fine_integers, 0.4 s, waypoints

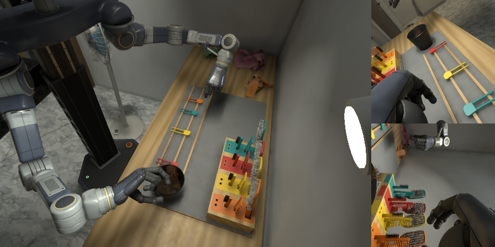R 625 -95 252, 72 51 -47, -37 86 35, 34, tips 15 22 124, 23 71 125, 6 71 125, -10 41 66, -21 39 60. L 417 405 165, -12 -6 -99, -37 93 -1, 18, tips 16 -24 124, 16 -70 125, 6 -44 73, -10 -40 65, -21 -39 59. Base. Camera 815 -242 850, -40 49 -78, 75 66 4
62515,-9502,25190,-2161,21136,6201,3431,1501,2198,12406,2324,7135,12487,632,7123,12505,-982,4062,6595,-2135,3913,5963,41736,40497,16509,5694,-29529,591,1771,1563,-2391,12373,1581,-6971,12508,614,-4354,7286,-987,-3994,6524,-2121,-3906,5906,0,0,0

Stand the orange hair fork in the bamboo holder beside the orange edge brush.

62506,-9487,25205,-2159,21135,6206,3428,1490,2220,12393,2321,7130,12489,635,7117,12508,-986,4085,6535,-2116,3934,6010,35301,45310,7090,4440,-25180,1610,2293,1483,-2053,12439,1495,-7353,12569,614,-4359,7468,-992,-3999,6546,-2063,-3910,5899,-2,-5,-1
